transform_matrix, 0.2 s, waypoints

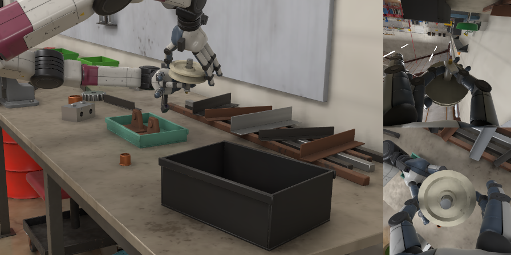R 720 -45 240, 26 44 -86, 61 -77 -21, 102, tips 0 -61 145, 23 82 144, 0 59 147, -23 77 145. L 718 -26 194, 0 -100 6, 100 0 -1, 11, tips 0 19 144, 23 -89 140, 0 -10 145, -23 -82 144. Camera -52 -1378 470, 49 84 -25, 86 -50 1
right matrix: 0.751 0.609 0.256 0.720 0.473 -0.766 0.436 -0.045 0.461 -0.206 -0.863 0.240; gripper: 0.102; thumb: 0.000 -0.061 0.145; index: 0.023 0.082 0.144; middle: 0.000 0.059 0.147; ring: -0.023 0.077 0.145
left matrix: -0.006 1.000 -0.005 0.718 -0.063 -0.005 -0.998 -0.026 -0.998 -0.006 0.063 0.194; gripper: 0.011; thumb: 0.000 0.019 0.144; index: 0.023 -0.089 0.140; middle: 0.000 -0.010 0.145; ring: -0.023 -0.082 0.144

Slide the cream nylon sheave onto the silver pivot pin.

right matrix: 0.751 0.609 0.255 0.719 0.473 -0.766 0.436 -0.040 0.461 -0.207 -0.863 0.226; gripper: 0.088; thumb: 0.000 -0.053 0.146; middle: 0.000 0.047 0.148
left matrix: -0.005 1.000 -0.004 0.718 -0.064 -0.005 -0.998 -0.025 -0.998 -0.005 0.064 0.195; gripper: 0.000; thumb: 0.000 -0.002 0.135; index: 0.023 -0.090 0.140; middle: 0.000 0.026 0.121; ring: -0.023 -0.081 0.144
